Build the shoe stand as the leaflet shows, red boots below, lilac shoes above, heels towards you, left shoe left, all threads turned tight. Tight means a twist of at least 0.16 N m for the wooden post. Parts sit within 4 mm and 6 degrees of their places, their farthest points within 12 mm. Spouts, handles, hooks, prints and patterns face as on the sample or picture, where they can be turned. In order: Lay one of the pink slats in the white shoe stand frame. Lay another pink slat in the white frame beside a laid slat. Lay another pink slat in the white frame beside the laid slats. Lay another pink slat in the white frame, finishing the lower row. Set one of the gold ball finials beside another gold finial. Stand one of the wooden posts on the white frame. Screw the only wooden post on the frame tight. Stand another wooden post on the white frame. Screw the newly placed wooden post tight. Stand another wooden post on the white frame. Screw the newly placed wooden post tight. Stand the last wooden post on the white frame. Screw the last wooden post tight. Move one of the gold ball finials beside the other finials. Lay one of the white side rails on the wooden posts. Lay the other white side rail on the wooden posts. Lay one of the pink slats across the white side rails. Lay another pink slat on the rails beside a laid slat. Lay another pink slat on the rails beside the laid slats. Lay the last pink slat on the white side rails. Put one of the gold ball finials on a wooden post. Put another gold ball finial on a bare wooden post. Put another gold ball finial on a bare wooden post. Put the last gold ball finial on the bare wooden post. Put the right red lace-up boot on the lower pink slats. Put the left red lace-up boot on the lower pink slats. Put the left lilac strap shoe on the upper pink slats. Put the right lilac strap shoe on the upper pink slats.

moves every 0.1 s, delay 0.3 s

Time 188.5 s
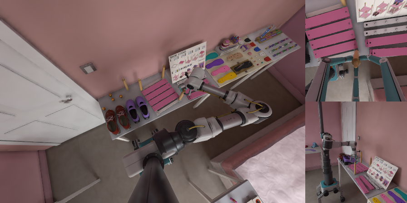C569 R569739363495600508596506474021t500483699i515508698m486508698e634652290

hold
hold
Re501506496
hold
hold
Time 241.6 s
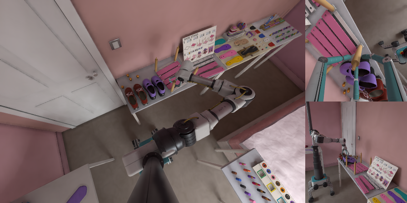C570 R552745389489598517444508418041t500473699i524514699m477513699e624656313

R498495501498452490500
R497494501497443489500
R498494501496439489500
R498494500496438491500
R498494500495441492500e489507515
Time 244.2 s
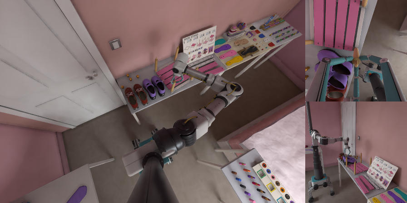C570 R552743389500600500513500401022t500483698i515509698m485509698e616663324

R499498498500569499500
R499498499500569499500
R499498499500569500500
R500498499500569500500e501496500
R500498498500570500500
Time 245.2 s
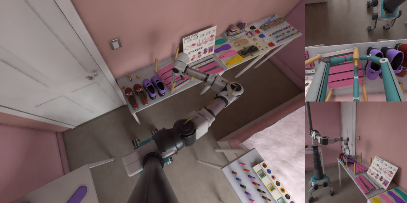C570 R552742389500600500406500534022t500483698i515509698m485509698e616663324

R500498499500569500500t500508498i490494497
R500498498500569500500
R500498498500569500500t500509497
R499498498500569499500i489495496
R499498499500570499500
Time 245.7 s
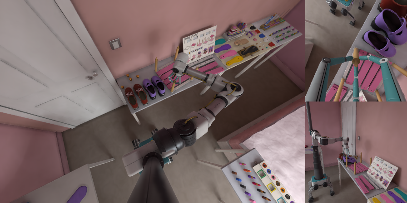C570 R551742389500600500475500597022t500483699i515508698m485508698e616663324

R499498499500570500500
R500498498501569500500
R500498498501569500500
R500498498500569500500
R499498499500569500500t500507498i491495497m509493497e500498500
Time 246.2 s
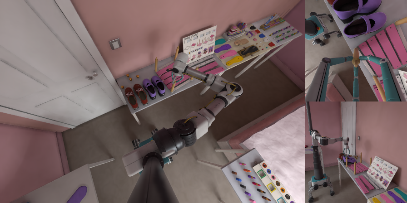C570 R551742389500600500559500581022t500483698i515509698m485508698e616664324

R499498499500566500500
R499498498500548500500
hold
hold
hold
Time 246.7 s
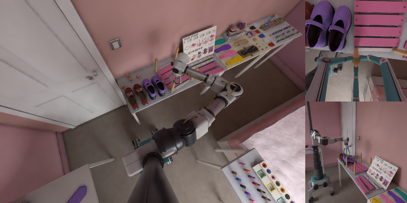C570 R551743389500600500599500490022t500483698i515509698m485508699e616664324

hold
hold
R500498498500499500500t500504499i496498498m504496498
R500498498500497500500t500501500i499500500m500500501
R500498498500493500500t500499500i501500500m499501500
R499498498500489500500t500498500i501501500m499501500
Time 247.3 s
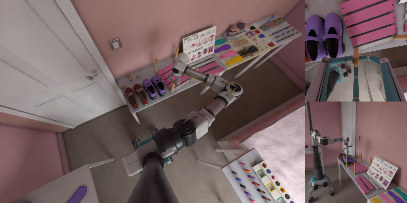C570 R551743389500600500597500475022t500483698i515509698m485508699e616664324

R499499498500480500500t500498500i502501500m498501500
R499499499500470500500t500497500i502501500m497501500
R499499499500453500500t500494500i505503500m494503500
R500499499501439500500t500494500i505503500m495503500
R500499498501429500500i504503501
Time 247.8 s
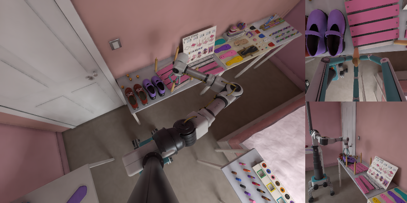C570 R551743389500600500600500495028t500479699i518510699m482510699e616664324

R500498498500425500500t500498501m498502501
R499498499500423500500
R499498499500423500500m499501500
R499498499500423500500
R499498498500423500500e501496500
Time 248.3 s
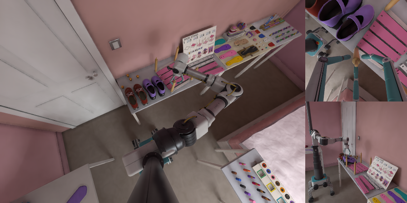C570 R552743389500600500570500571041t500473699i523514700m477513700e616664324

R499498499500423500500
R500499499500422500500
R500499499500422500500
R500499498500423500500
R499498498500423500500
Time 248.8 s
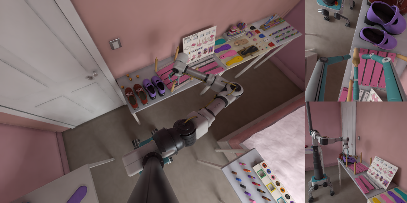C570 R551742389500600500459500591042t500473700i523514700m476514699e616663324

R499499498500423500500
R499499499500422500500
R500499499500423500500
R500498499500423500500
R499498498500423500500
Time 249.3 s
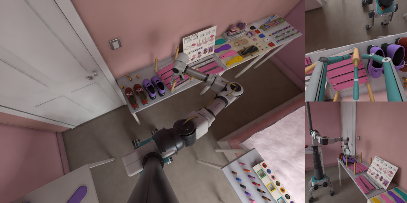C570 R552743389500600500401500517042t500473700i523514700m476514699e616663324

R499498498500422500500
R499499498500422500500
R499499499500423500500
R499499499500427500500e501495500
R500498499500447500500
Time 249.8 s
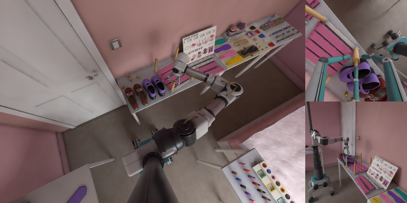C570 R552742389500600500449500414042t500473700i523514700m476514699e616664324

R500498498501470500500
hold
hold
hold
hold
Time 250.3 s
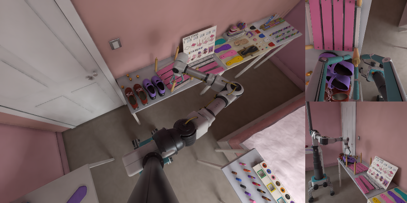C570 R552742389500600500515500401042t500473700i523514700m476514699e616662324

R499498499500501500500t500506500i495497500m504497500
R499498499500503500500t500512500i490494500m509495500
R499498499500505500500m510494500
R499499499500508500500i495497500m504498500
R499499499500517500500t500503499i498498499
R500499498500528500500t500508497i491494496m507496497
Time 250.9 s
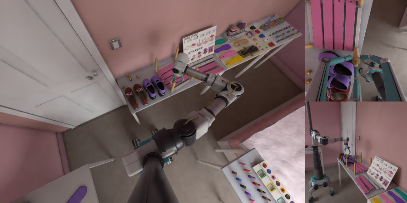C570 R552742389500600500513500401024t500482700i516510700m483509699e616662324

R500499498500544500500t500512496i485491494m513492495
R499499498500557500500i486493495m512492496
R499498498500566500500t500510497i486495496m511492496
R499498498500569500500
R499498498500571500500i485495495
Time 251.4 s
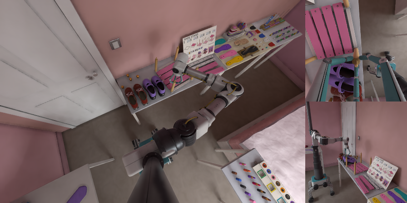C570 R552742389500600500469500405021t500483699i515508699m485509699e616662324

R499499498500571500500
R499499499500572500500
R499498499500572500500t500511496i485494495m512492495
R499498499500572500500
R499498499500571500500t500512496i484494494m513491495
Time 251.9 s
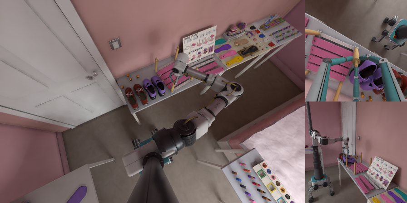C570 R552743389500600500407500464021t500483699i515508699m485509699e616663324

R499498499501571500500
R499498499501571500500i483493494
R499498499500572500500m514490495
R499498499500572500500t500514496i481492493m515489494
R499498499500572500500m516489494
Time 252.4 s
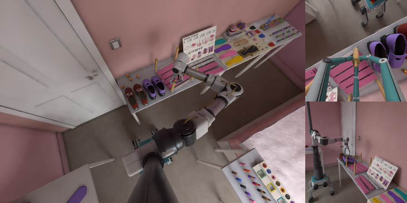C570 R551743389500600500426500568021t500484699i515508699m485509699e616664324

R500498499500571500500e500498500
R500498499500571500500
R500498499500572500500
R500499499500572500500
R500498499500572500500
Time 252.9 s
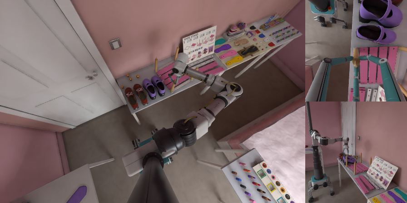C570 R551743389500600500518500598021t500484699i515508699m485509699e616664324

R500498499500572499500
R500498498500572499500
R500499498500571499500
R500498498501568500500
R500498498501549500500i480493493
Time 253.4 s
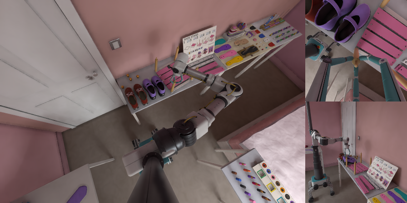C570 R552743389500600499593500537021t500484699i515508699m485509699e616664324

hold
R500498498500511500500
hold
hold
hold
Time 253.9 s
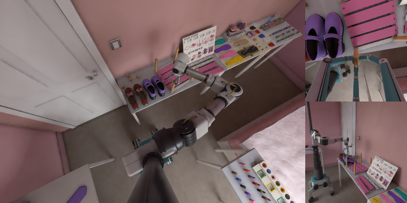C570 R552743389500600500597500475021t500484699i514509699m485509699e616665323

R500498498500498500500t500507498i490496497m509495497e500495501
R500498498500496500500t500501500i500500501m501500500e500497500
R500498498500493500500t500499500i501501500m499501500e500498500
R500499498500489500500t500499500i501501500m499501500
R499499498500480500500t500498499i501501499m498501499
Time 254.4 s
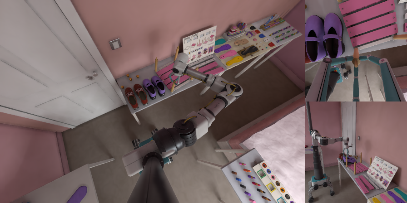C570 R552743389500600500597500475022t500483700i515509700m484509699e616664324

R499499498500469500500i502501500m498501500
R499499499500453500500t500491500i507504500m493504500
R499498499500438500500t500492500m495503500
R499498499500429500500m496503500
R499498498500424500500t500499500
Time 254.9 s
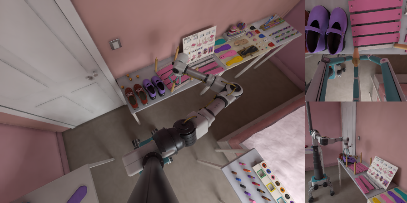C570 R552743389500600500600500508031t500478699i519511700m480511699e616664324

R499499498500423500500i501500500
R499499499500422500500
R499498499500422500500
R500498499500422500500
R500498499500422500500e501495500
